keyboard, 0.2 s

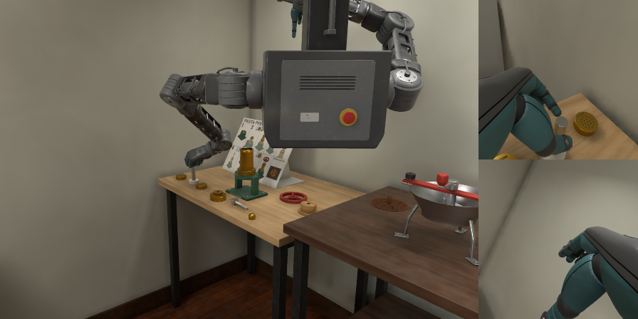R 229 -130 1642, 0 85 52, 20 -51 84, 96, tips 15 -12 123, 21 106 124, 4 106 125, -13 107 122. L -213 468 1730, -22 74 63, 94 0 33, 19, tips 15 -23 124, 15 -70 125, 6 -44 74, -10 -40 66. Base. Camera 564, 0 25 97, 100 0 0

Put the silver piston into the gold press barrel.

L> x4 thumb 0 -7 0 index 0 4 0
